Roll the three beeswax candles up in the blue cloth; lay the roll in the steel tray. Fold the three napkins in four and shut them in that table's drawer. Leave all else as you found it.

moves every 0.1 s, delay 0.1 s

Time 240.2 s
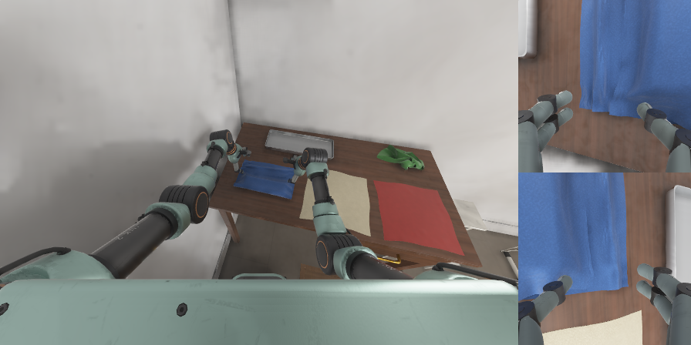C555 R540669373483591538521466592079t500451646i512547647m488547647e552622271 L480671389530593522478529407079t500549646i512453647m488453647e452601298 E500555

R504483492 L500486497
R504483492 L500487497499500500500
R505484492 L500488497
R505485493499501499500 L500487498499500500500
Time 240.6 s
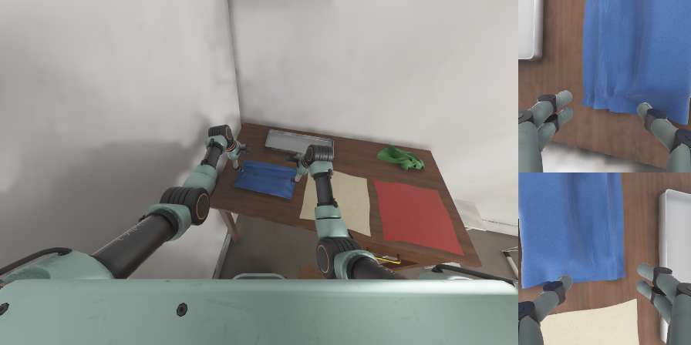C555 R541663370483591538521466592079t500451646i512547647m488547647e552623269 L480667388529593521478528406079t500549646i512452647m488453647e453602297 E500555

R504486494 L500489498
R503488495 L500490498499500500500
R502491495 L500492498
R501494496 L500494499
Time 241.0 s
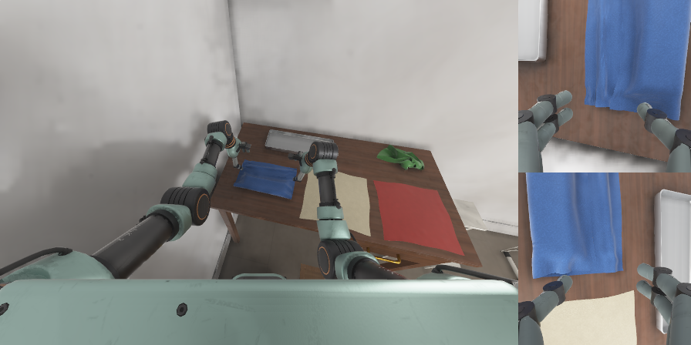C555 R543658368484591537522466592079t500451646i512547647m488547647e552623268 L480663388529594519478526406079t500549646i512452647m488453647e453602297 E500555

hold
hold
hold
L499499498
L497499497 B501499499
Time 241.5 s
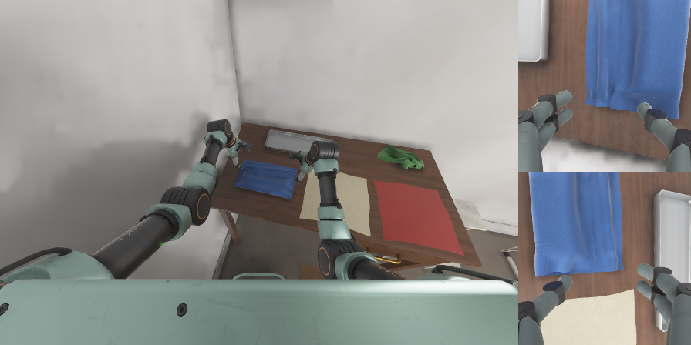C555 R543658368484591537522466592079t500451646i512547647m488547647e552623268 L480663388529594519478526406079t500549646i512452647m488453647e453602297 E500555

L495499496 B502498498
L494499495500499500500 B503497497
L492499495 B504496496
L489499493500499500500 B505495495
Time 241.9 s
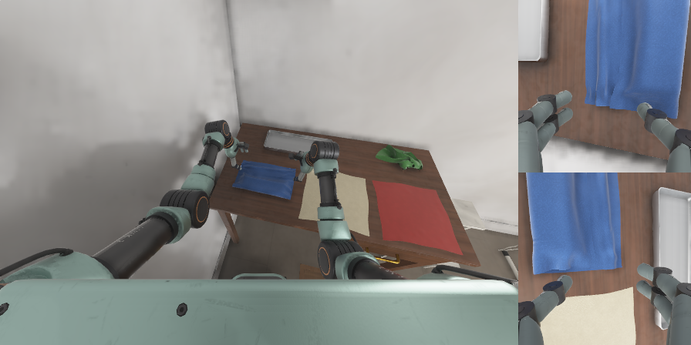C555 R543658368484591537522466592079t500451646i512547647m488547647e553623269 L477663386529594520479526406079t500549646i512452647m488453647e452604295 E500555

L487499492500499500500 B506495494
L486500491500499500500 B507494493
L484499490500498500500 B508493492
L483499489 B508492492
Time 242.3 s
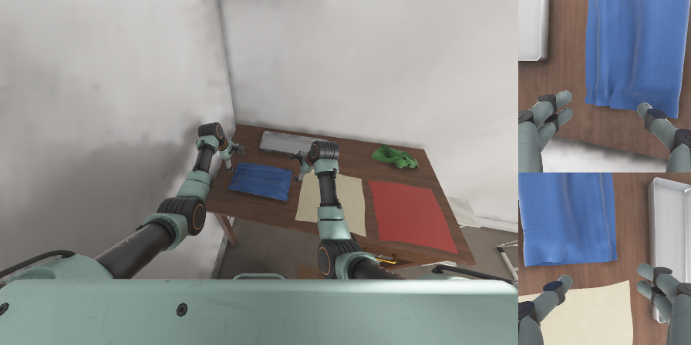C555 R543658368484591537522466592079t500451646i512547647m488547647e552623268 L470663382529594520482526405079t500549646i512452647m488453647e448609291 E500555

L482499488500498500500 B509492491
L480499486500498500500 B510491490
L480499486500498500500 B510491490
L477499485500498500500 B511490490
